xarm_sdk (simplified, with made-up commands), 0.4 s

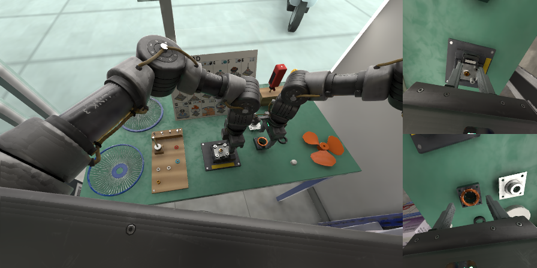R 520 -233 70, 0 0 -100, 97 26 0, 72. L 458 -77 85, 0 0 -100, -97 -26 0, 35. Camera 119 7 696, 53 6 -85, 11 -99 0
right.set_servo_cartesian([520.5, -232.9, 69.6, -180.0, 0.0, 105.2])
right.set_gripper_position(557)
left.set_servo_cartesian([458.4, -76.9, 84.9, 179.9, 0.0, -75.2])
left.set_gripper_position(269)

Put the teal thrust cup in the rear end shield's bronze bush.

right.set_servo_cartesian([520.4, -232.5, 69.6, -180.0, 0.0, 105.1])
left.set_servo_cartesian([437.3, -9.1, 84.7, 179.8, -0.1, -75.2])
